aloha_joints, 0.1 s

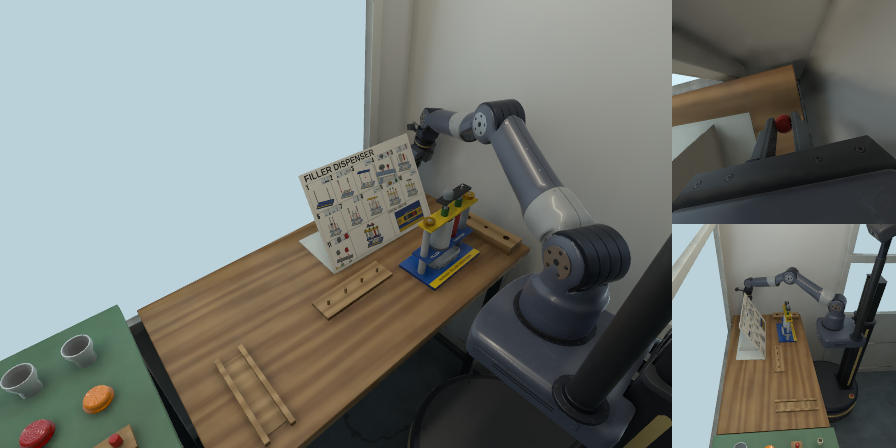R joints 26 73 32 9 62 -32, 712 -281 85, 26 2 -96, 6 -100 0, 23. Torso joints 527. Base. Camera -45 682 778, 62 -49 -62, -64 -77 -3
[0.449, 1.274, 0.558, 0.151, 1.079, -0.562, 0.21, 0.527, 0.000, 0.000, 0.000]

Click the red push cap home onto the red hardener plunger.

[0.464, 1.166, 0.684, 0.134, 1.072, -0.519, 0.17, 0.527, 0.000, 0.000, 0.000]
